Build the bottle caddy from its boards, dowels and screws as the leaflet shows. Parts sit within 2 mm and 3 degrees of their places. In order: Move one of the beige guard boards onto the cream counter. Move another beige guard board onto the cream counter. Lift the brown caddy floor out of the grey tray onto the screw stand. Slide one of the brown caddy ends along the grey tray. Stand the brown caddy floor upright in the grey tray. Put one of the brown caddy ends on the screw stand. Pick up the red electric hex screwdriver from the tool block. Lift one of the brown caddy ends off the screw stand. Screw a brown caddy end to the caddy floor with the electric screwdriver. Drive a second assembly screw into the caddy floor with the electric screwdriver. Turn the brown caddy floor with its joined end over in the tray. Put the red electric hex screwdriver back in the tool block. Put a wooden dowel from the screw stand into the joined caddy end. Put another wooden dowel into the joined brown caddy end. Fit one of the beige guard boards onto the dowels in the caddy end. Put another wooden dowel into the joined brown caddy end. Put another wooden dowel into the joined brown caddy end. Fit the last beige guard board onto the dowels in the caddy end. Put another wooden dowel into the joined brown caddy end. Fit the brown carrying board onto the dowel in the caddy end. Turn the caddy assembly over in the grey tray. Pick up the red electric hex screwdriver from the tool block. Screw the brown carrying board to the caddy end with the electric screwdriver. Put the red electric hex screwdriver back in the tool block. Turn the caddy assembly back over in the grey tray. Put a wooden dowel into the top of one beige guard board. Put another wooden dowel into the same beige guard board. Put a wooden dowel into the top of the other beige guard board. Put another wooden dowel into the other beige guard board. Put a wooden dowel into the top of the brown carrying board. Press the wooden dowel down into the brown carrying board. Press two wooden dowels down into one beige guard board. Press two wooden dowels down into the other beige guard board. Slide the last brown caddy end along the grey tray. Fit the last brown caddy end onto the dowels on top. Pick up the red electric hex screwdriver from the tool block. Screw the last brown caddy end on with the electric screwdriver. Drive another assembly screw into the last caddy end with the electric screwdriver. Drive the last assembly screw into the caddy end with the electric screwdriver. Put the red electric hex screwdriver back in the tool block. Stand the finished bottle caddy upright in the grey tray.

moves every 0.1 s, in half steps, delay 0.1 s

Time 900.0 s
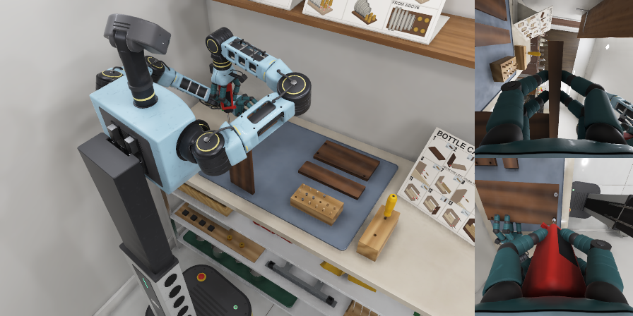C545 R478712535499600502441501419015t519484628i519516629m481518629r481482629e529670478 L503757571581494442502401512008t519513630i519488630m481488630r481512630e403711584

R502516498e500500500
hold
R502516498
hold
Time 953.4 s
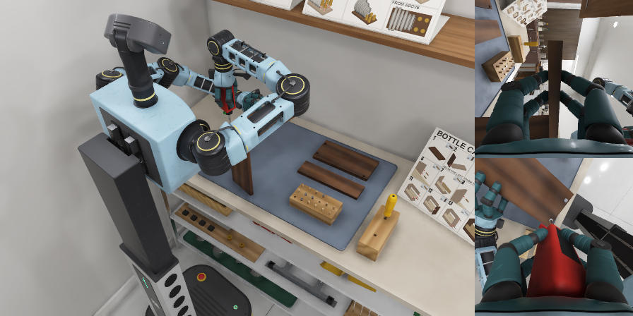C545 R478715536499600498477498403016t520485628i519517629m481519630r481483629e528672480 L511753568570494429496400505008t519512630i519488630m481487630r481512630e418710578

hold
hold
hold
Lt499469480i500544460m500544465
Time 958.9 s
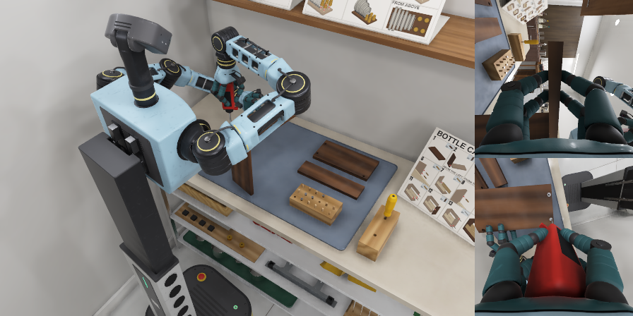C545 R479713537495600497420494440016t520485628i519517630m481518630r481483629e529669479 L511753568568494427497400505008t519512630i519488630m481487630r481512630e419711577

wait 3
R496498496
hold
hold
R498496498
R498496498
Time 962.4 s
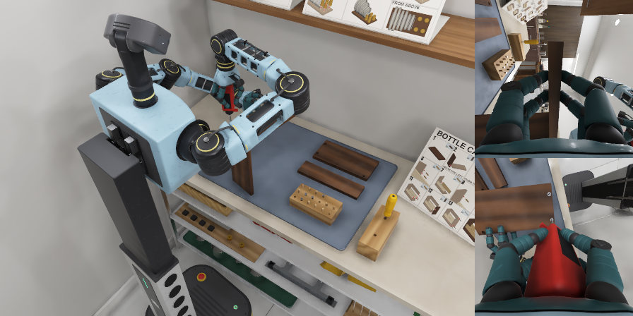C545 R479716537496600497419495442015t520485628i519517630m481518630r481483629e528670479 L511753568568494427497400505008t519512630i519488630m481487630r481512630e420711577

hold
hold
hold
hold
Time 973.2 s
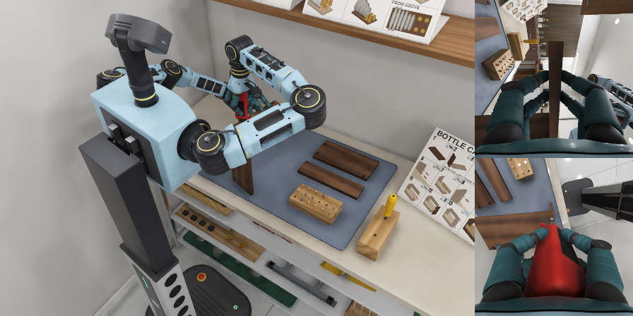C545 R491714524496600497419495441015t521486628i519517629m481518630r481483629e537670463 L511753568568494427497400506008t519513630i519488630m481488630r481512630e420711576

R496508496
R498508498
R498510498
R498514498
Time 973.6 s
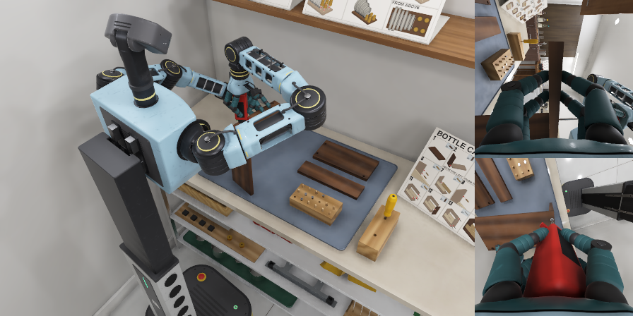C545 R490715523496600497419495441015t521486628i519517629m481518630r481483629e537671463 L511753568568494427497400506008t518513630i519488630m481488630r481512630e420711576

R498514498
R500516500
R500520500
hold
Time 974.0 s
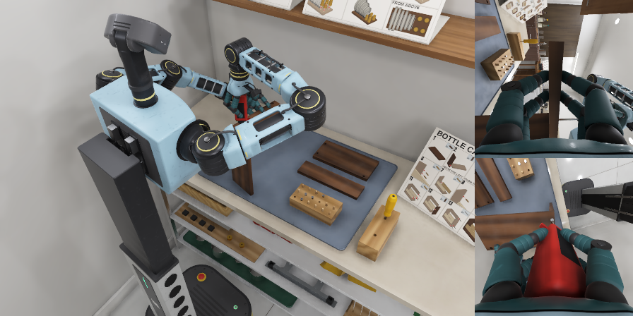C545 R490716523496600497420495440015t520485628i519517629m481518630r481483629e537671463 L511753567568494427497400506008t518513630i519488630m481488630r481512630e421712576

hold
hold
hold
hold
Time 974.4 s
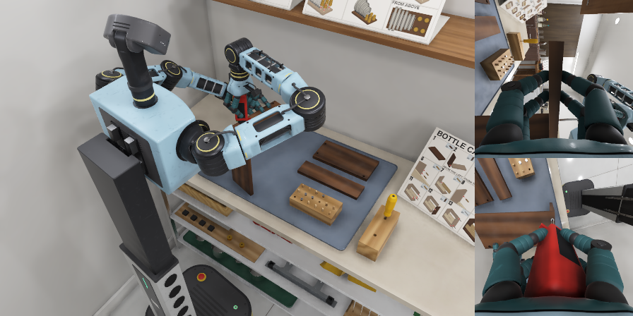C545 R490716523496600497422495438016t520485628i519517629m481518630r481483629e537671464 L511753567568494426497400506008t518513630i519488630m481488630r481512630e421712576

hold
hold
Lt500469481i500544460
R498520500500506498500
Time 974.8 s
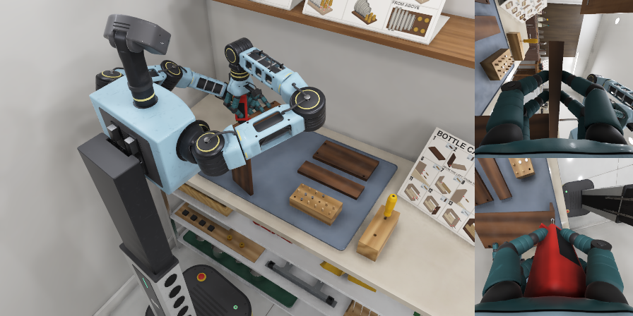C545 R490716523496600497422495438016t520485628i519517629m481518630r481483629e537672464 L511753567567494426497400506008t518513630i519488630m481488630r481512630e421712576

R498520502500492498500
R496520504500478498500
R496518504500468500500
R496518504500462500500
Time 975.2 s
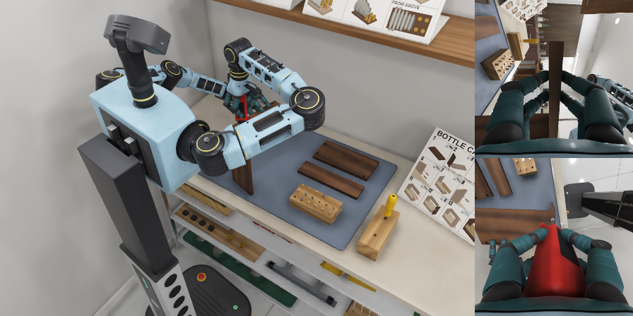C545 R490716524497600497428496431015t520485628i519517629m481518630r481483629e537672464 L511753567567494426497400506008t518513630i519488630m481488630r481512630e421712576

R496518504500460500500e498508508
R496518504500458500500e498506508
R494518504500456500500e496508512
R494518504500452500500e498510510
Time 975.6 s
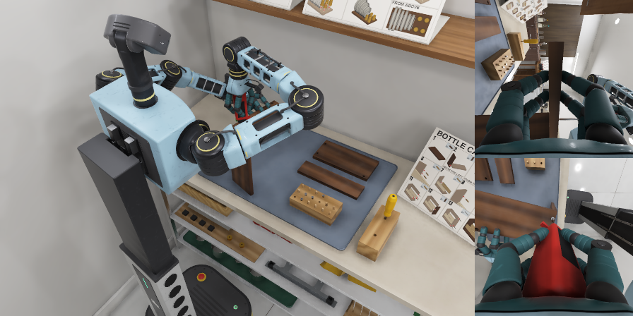C545 R490716525498600496445496417015t521486627i519517629m481517629r481482629e536672466 L511753568568494427497400506008t518513630i519488630m481488630r481512630e420712576

R496518500500450502500
R498518500500450502500
R498518500500448502500 L504498494500502500500
R498518500502448502500
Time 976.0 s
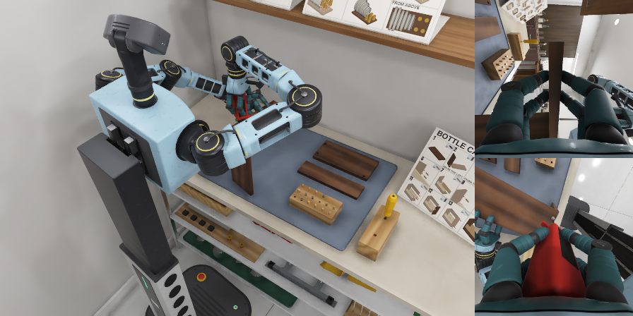C545 R489716525499600495467495406015t522486627i519517629m481516629r481482629e535672468 L511753568568494427497400506008t518513630i519488630m481488630r481512630e420712576

R498518498502448502500 L504496492500504500500
R498518498502450502500 L506496492
R500518498502450502500
R500518498500454502500 L506498492500504498500
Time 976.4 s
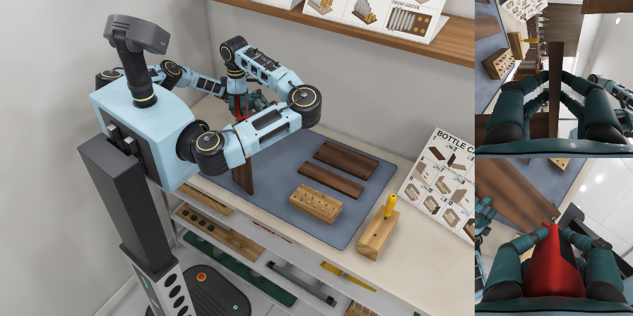C545 R489716525500600495493495400015t522486627i519517629m481516629r481482629e535673468 L511753568567494426497400506008t518513630i519488630m481488630r481512630e421712576

R500518498500466502500
hold
hold
hold
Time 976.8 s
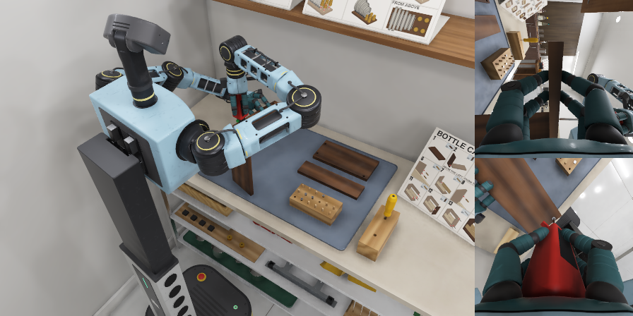C545 R489716525501600494509494401015t522486627i519517629m481516629r481482629e535674469 L512753567566494426497400505008t518513630i519488630m481488630r481512630e422712575

hold
hold
hold
hold
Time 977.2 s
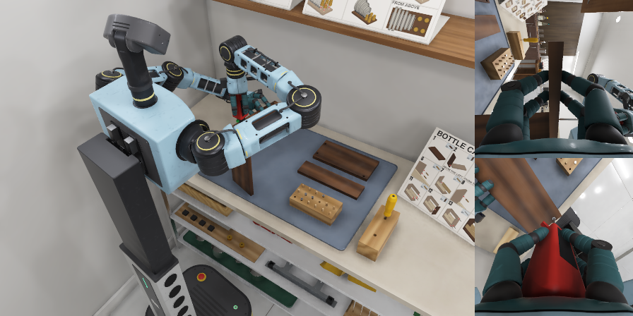C545 R489716525501600494509494401015t521486627i519517629m481516629r481482629e535674469 L512753567566494426497400505008t518513630i519488630m481488630r481512630e422713575

hold
hold
hold
hold
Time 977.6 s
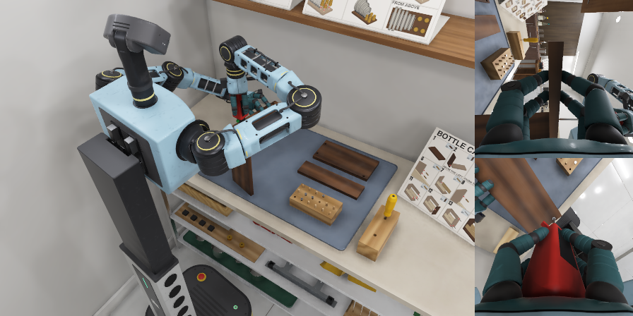C545 R489716525501600494509494401015t521486627i519517629m481516629r481482629e535674469 L512753567566494426497400505008t518513630i519488630m481488630r481512630e422713575

hold
hold
hold
hold
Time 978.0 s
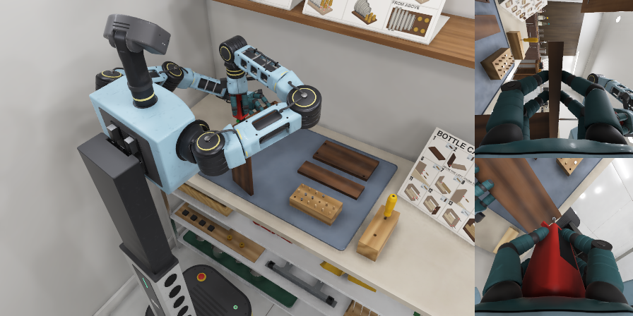C545 R489716525501600494509494401015t521486627i519517629m481516629r481482629e535674469 L512753567566494425497400505008t518513630i519488630m481488630r481512630e422713575

hold
hold
hold
hold
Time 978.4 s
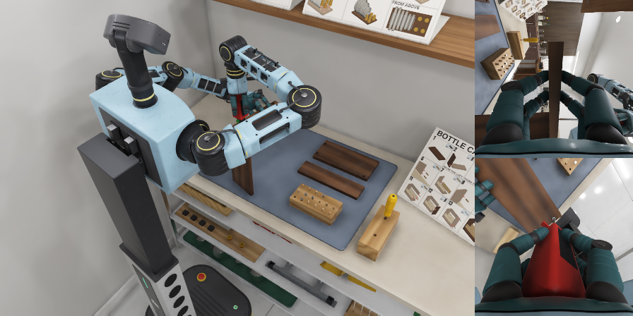C545 R489716525501600494509494401015t521486627i519517629m481516629r481482629e535674469 L512753567566494425497400505008t518513630i519488630m481488630r481512630e422713575

hold
hold
R498518500502484502500e502506498
R498518500502470500500e502504498 L500498496500504500500
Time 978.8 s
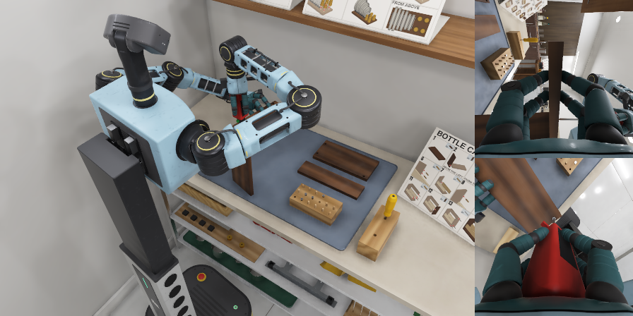C545 R489716525501600494510494401015t522486627i519517629m481516629r481482629e535674469 L512753567566494425497400505008t518513630i519488630m481488630r481512630e422713575

R498520500502460500500
R498520500502456502500 L502498494500506500500
R498520500502456502500
R498520500500454502500 L502498494498506500500
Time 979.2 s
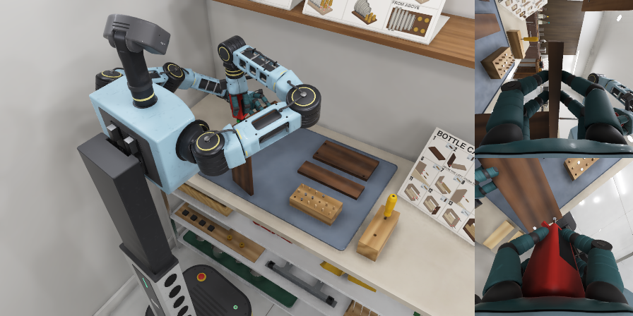C545 R489716525502600495528495404015t522486628i519517629m481516629r481482629e535674469 L512753567565494425497400505008t518513630i519488630m481488630r481512630e423713574

R498520500500454502500 L502498494498506498500
R496520500502456502500 L500496494500508498500
R498520500502468502500 L500496492
L498496492t501469482i500544461m500545461r500455455
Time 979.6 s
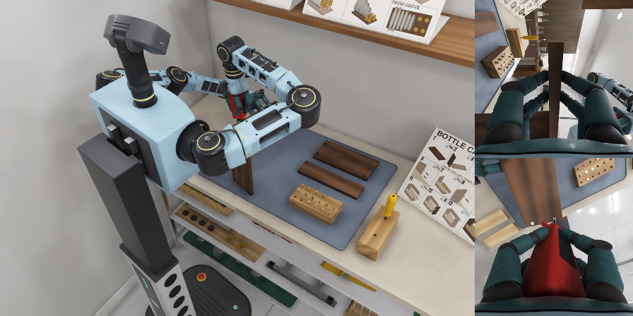C545 R488716525503600496549495413015t522486628i519517629m481516629r481482629e535675470 L512753567564494423497400506008t518513630i519488630m481488630r481512630e426715570

hold
hold
hold
hold
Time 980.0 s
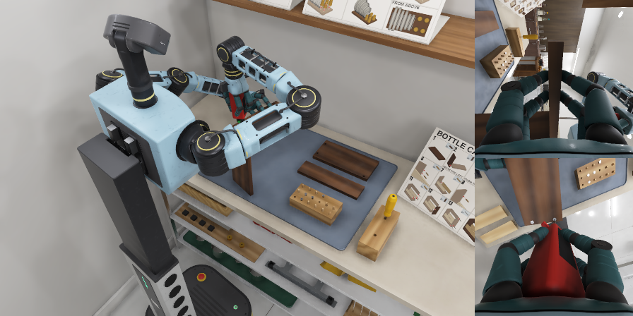C545 R488716525503600496553495415015t522486628i519517629m481516629r481482629e535675470 L512753567563494423497400506008t519513630i519488630m481488630r481512630e427716569

hold
hold
hold
R498520502
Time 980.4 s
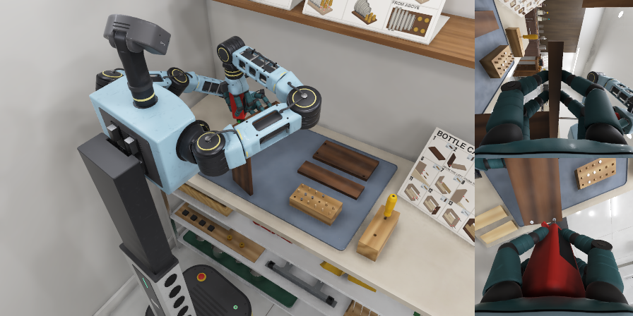C545 R488716525503600496553495415015t522486628i519517629m481516629r481482629e535675470 L512753567563494423497400505008t519513630i519488630m481488630r481512630e427716569

hold
R498518502500498500500 L496498496498502500500
R498510502500504500500 L496498494498500500500
R496502502500508500500 L496496494500498500500
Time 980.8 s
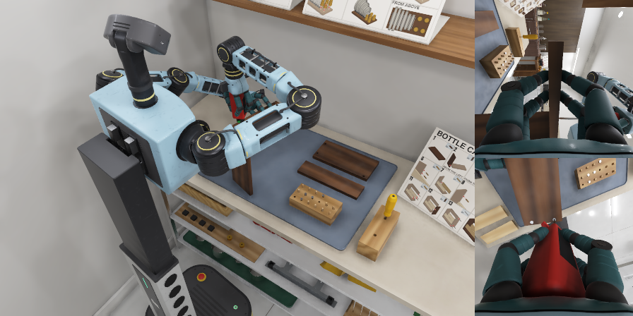C545 R488716525503600496552495415015t522486628i519517629m481516629r481482629e535675470 L512753567563494423497400506008t519513630i519488630m481488630r481512630e427716569

R496496502502512500500 L496496494500496500500
R496492500502512500500
R496492498 Lt499470482i500544462m500544462
R496486498502504498500
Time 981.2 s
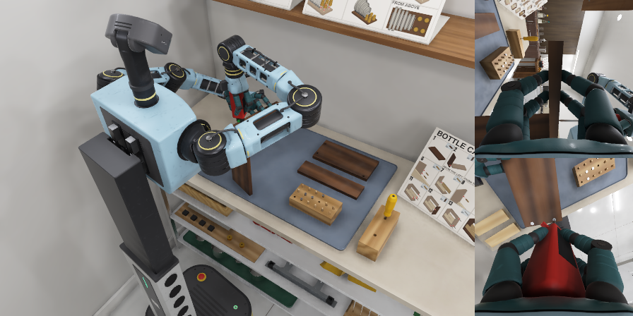C545 R488716526503600496546495411015t521485628i519516629m481516629r481482630e534675470 L513754567565494424498400506008t519513630i519488630m481488630r481512630e424713573

R496476498502506498500
R494472500502518500500e496478500 Lm500544463r500455457
R492478504502538500500
R490488506502560500500 L496498498500498498500
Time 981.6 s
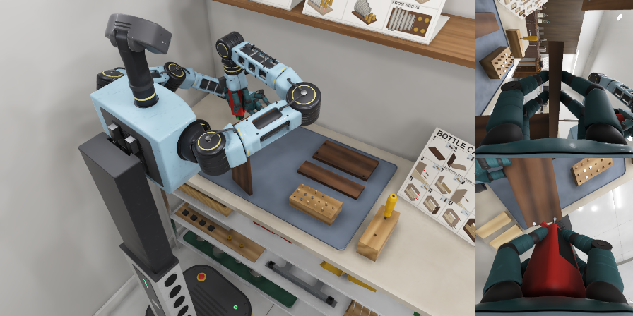C545 R488712526503600496540495408015t521485628i519516629m481516629r481482630e534673470 L512753567565494424498400506008t518513630i519488630m481488630r481512630e423713574

R488494510504580500500 L494498498
R486498512504592500500 L490498500500494500500
R486498512504598500500e494486506 L486496504500492500500
R484498512504600500500e492482506 L482496506500490500500
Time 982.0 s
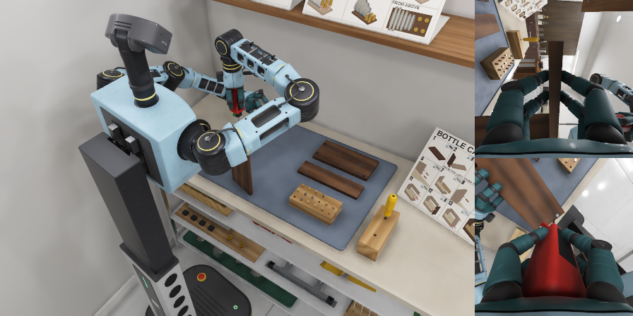C545 R486711528501600497494497400015t521485628i519516629m481516629r481482630e533670471 L512753567566494425497400506008t518513630i519488630m481488630r481512630e422712575

R484496512504600500500e492484506 L480496508500490498500
R484498512504600500500e492486506 L480498506500488498500i500543463
R486496512504600502500e490484508 L482498504500490500500
R486498512502600502500e492486508 L484498502500492500500
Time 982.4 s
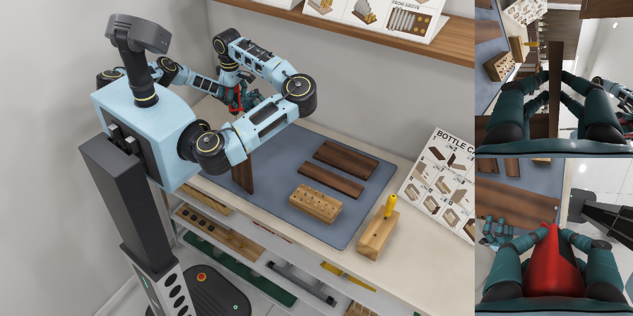C545 R484711531500600499439499421015t521485628i519516629m481516629r481482630e532667472 L509753569571494430497400506008t518513630i519488630m481488630r481512630e417710579

R486496512502600502500e492486508 L488498502500494500500
R486498512500600504500e490486508
R486498512500600504500e492488506
R486498512500598504500e490484506 L498498496
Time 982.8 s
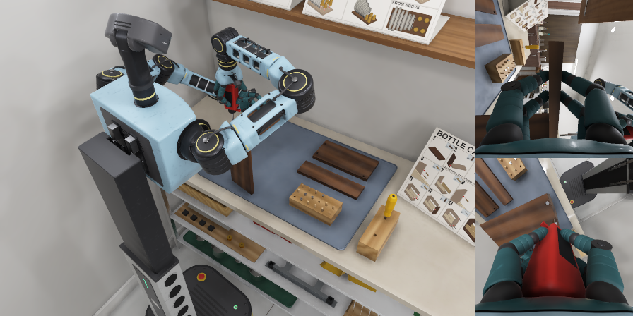C545 R482712533498600500405498469015t521485628i519516629m481516629r481482630e530665474 L508753570573494432497400506008t518513630i519488630m481488630r481512630e413709581

R486496510500598504500e490484506
R488496510502592502500e490482504
R488496508502584502500e492486504
R490500506500568502500e494490504
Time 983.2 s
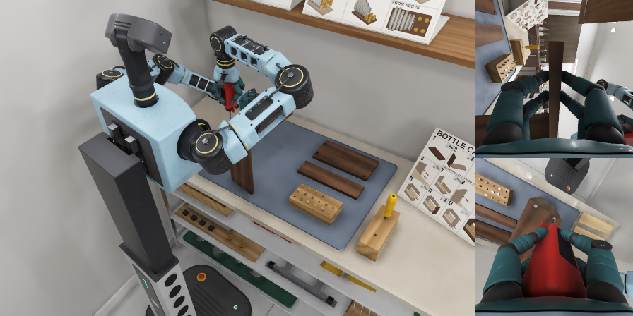C545 R480711536497600501403497525015t521485628i519516629m481516629r481482630e528662475 L508753570573494432497400506008t518513630i519488630m481488630r481512630e413709581

R492506504500548502500e496496504
R496508500500530502500
R498506498
hold
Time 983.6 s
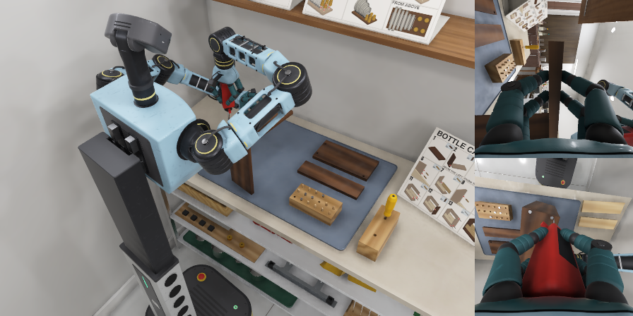C545 R478713537496600502414496551015t521485628i519516629m481516629r481482630e527660475 L508753570573494432497400506008t518513630i519488630m481488630r481512630e413709581

hold
hold
hold
hold
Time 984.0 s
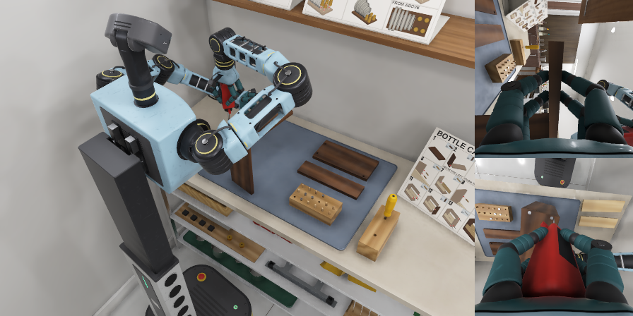C545 R479713537496600502415495552015t521485628i519516629m481516629r481482630e527660475 L508753570573494432497400506008t518513630i519488630m481488630r481512630e413709581

hold
hold
hold
R498500496500502496500
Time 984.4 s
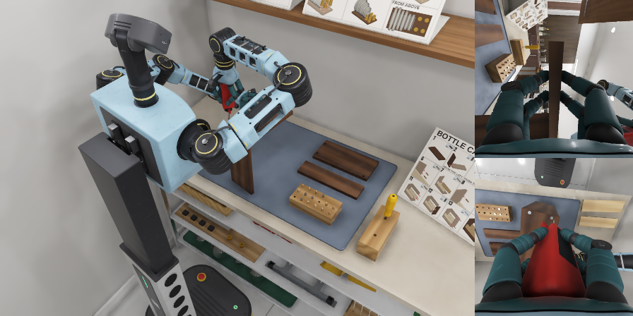C545 R479713537496600502415495552015t521485628i519516629m481516629r481482630e527660475 L508753570573494432497400506008t518513630i519488630m481488630r481512630e413709581

R496504496498502494500
R496508494496500492500
R496508494
R496510496498500496500
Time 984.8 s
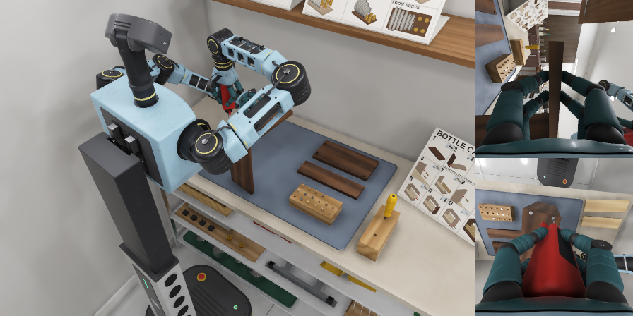C545 R478714537499600501415499552015t521485628i519516629m481516629r481482630e527660476 L508753570573494432497400506008t518513630i519488630m481488630r481512630e413709581

R498510496
R498510496
R500510496
R500510496
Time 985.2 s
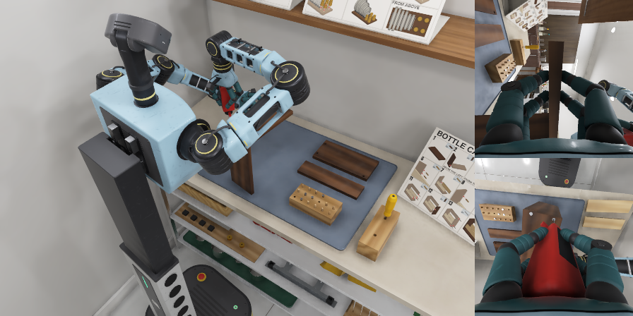C545 R478716537501600500415500553015t521485628i519516629m481516629r481482630e526660477 L508753570573494432497400506008t518513630i519488630m481487630r481512630e413709581

R500512496 Lt501470483i499543464m499544463r499455456
R500516498
R500520498t497529482i500458468
R500520500t497529483i500457467
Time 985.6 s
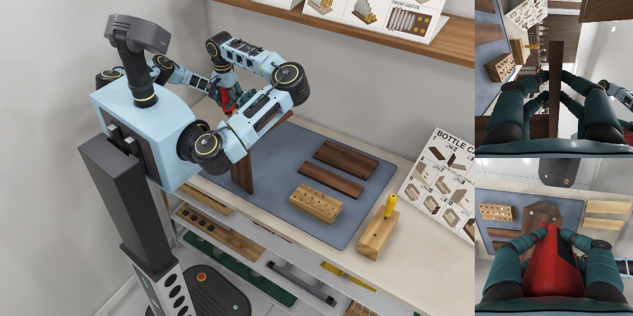C545 R478716537500600501414500551015t521484628i519516629m481516629r481482629e526661477 L508753569573494432497400505008t519513630i519488630m481487630r481512630e413709581

Li499543465m499544464r499456457
hold
Lt500471483i499543465m499543465r499457459
Lt500472484i499542466m499543466r499457460
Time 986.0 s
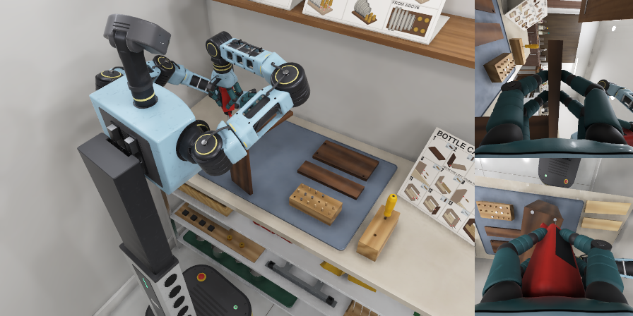C545 R478716537500600501413499549016t520484628i519516628m481517629r481483629e526661477 L508753569573494432497400505009t519513631i519488630m481487630r481512630e414709581

Li499542466m499542466r499457460
Li499542467m499542467r499457461
hold
hold
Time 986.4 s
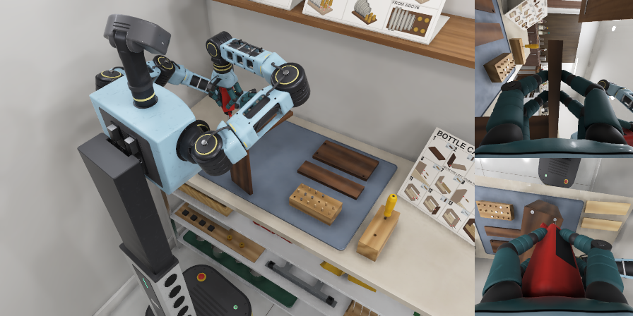C545 R478716537500600501413499549016t520484628i519516628m481517629r481482629e526661477 L508753569573494432497400505009t519513631i519488630m481487630r481512630e414709581

hold
hold
Lt500473485i499541468m499542468r499458462
hold
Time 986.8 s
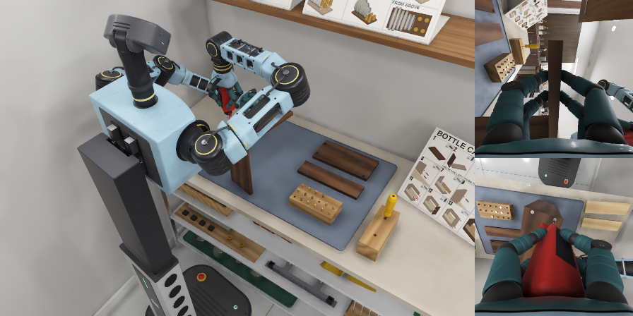C545 R478716537500600501413499549016t520484628i519516628m481517629r481482629e526661477 L508753569573494432497400505009t519513631i519488630m481487630r481512630e414709581

hold
hold
hold
R502520500498492498500 L498500502500500500500
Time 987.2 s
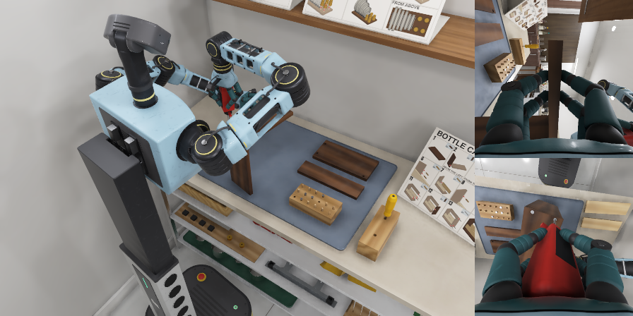C545 R478716537500600501413499549016t520484628i519516628m481517629r481482629e526661477 L508753569573494432497400505009t519513631i519488630m481487630r481512630e414709581

R502520500498476498500
R502520500498460498500 L500500500500502500500
R500520500498452498500e502512504
R498518500498444500500e502512504 L500500498
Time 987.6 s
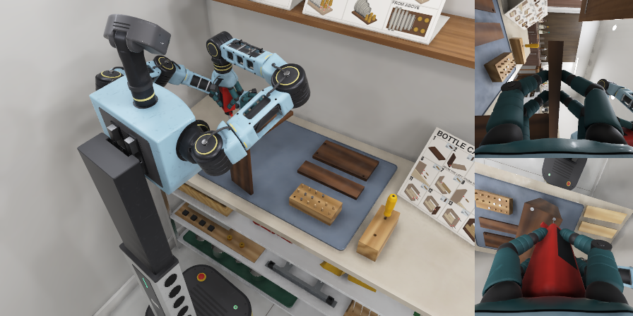C545 R478716537500600501406500534015t521484628i519516629m481516629r481482630e527662478 L508753569572494431497400505009t519513631i519488630m481487630r481512630e414709581

R500518498498440500500 L500498496498502500500
R500518498498436500500 L502498496498504500500
R502518498500430500500 L504498494
R502518498500426500500 L506500492500504500500
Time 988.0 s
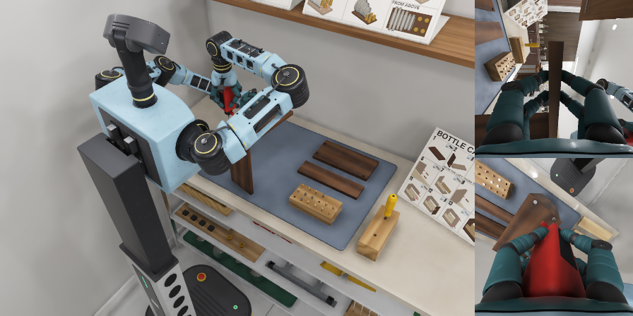C545 R478716537500600500400500502015t522485628i519517629m481516629r481482630e527663478 L508753569571494430497400505008t519513631i519488630m481487630r481512630e415709580

R502518498498424500500 L504498492500506498500
R500518498498424500500e502516506 L504498492
R500518498498424500500e502518506 L506498492498506500500i499541467m499542467r499458462
R500518496500422502500e504516502 L506498490
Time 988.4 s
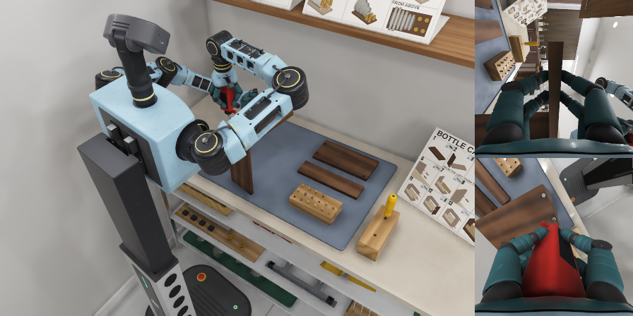C545 R478716538500600500407500462015t521485628i519516629m481516629r481482630e527666479 L509753569570494429497400505008t519512630i519488630m481487630r481512630e416710579

R502518496500420502500e504520504 L506498490500506500500
R502518496500420502500e504520504 L506498488t500472484i499542467m499543466r499457461
R502518496500418500500e502520506 L506498488500506500500
R500518496500418500500e502520506 L508498488498506500500
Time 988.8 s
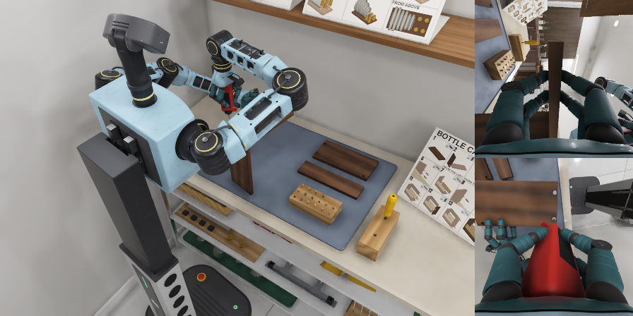C545 R478716538500600499432499427015t522485628i519516629m481516629r481482630e527667479 L509753569569494428497400505008t519512630i519488630m481487630r481512630e418710578

R500518496500418502500e502518504
R500518494498418502500 L506498488500506500500
R500518494498416502500 L506498486500508500500
R500518496500414502500 L506498486
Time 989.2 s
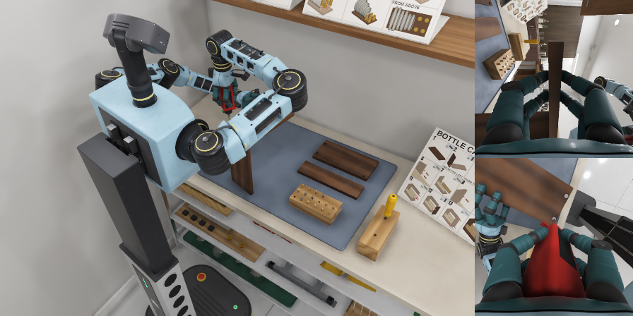C545 R478716538500600498471498404015t522485628i519516629m481516629r481482630e527669480 L509753569568494427497400505008t519513630i519488630m481487630r481512630e419711577

R502518496500414502500 L506498486
R502518494500414502500 L506498486500506500500
R500518494500420502500e500518506 L506498486500508498500
R500518494500440502500e500512504
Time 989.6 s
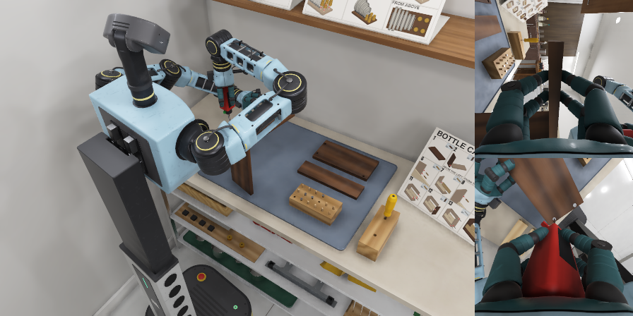C545 R477716538500600498517498402015t521485628i519516629m481516629r481482630e527671481 L510753568567494426497400505008t519513630i519488630m481487630r481512630e420711577

Re500508502
L500498490498504500500
hold
hold
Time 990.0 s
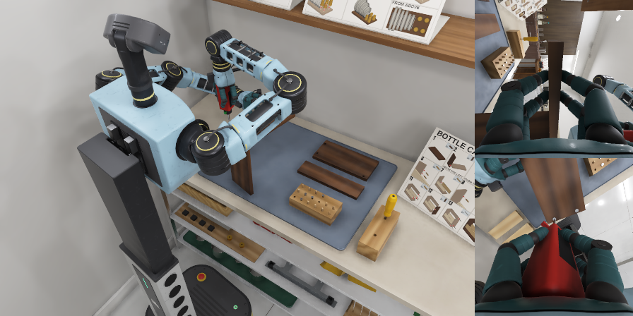C545 R477716538500600498535498406015t521485628i519516629m481516629r481482630e527671481 L510753568566494425497400506008t519513630i519488630m481487630r481512630e422712575

R504520494500500500500 L500498490500500500500
R506520492500508500500 L498498492500496500500
R508522490498518500500 L498498492500494500500
R510522490498530500500 L498498494500494500500
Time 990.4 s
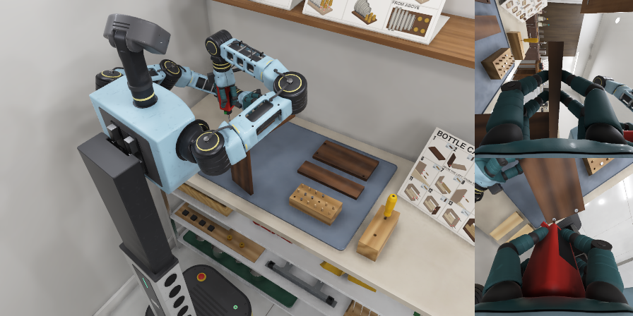C545 R478716537500600498531498405015t521485628i519516629m481516629r481482629e527671481 L510753568568494426497400506008t519513630i519488630m481487630r481512630e420711576

R508524490498546500500
R508524494500562500500
R506524494498572500500e504498494
R506524496498578500500 L502500496
